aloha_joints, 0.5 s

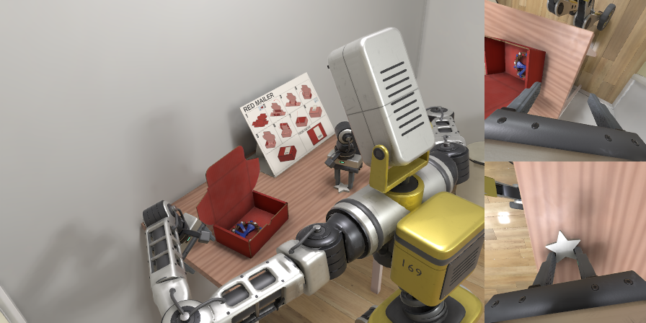R joints 78 58 -85 113 -98 88 -56, 404 -244 15, 0 0 -100, 94 35 0, 36. L joints 79 92 -72 111 -68 83 -143, 361 361 120, 11 -39 -92, -26 88 -40, 89. Torso joints 369. Base. Camera -343 607 843, 73 -43 -53, -57 -81 -12
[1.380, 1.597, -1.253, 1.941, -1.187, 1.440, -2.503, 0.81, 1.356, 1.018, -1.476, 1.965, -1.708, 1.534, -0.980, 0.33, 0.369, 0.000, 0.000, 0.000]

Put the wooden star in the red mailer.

[1.380, 1.597, -1.254, 1.940, -1.187, 1.440, -2.504, 0.81, 1.436, 1.001, -1.420, 1.973, -1.623, 1.636, -0.959, 0.26, 0.369, 0.000, 0.000, 0.000]
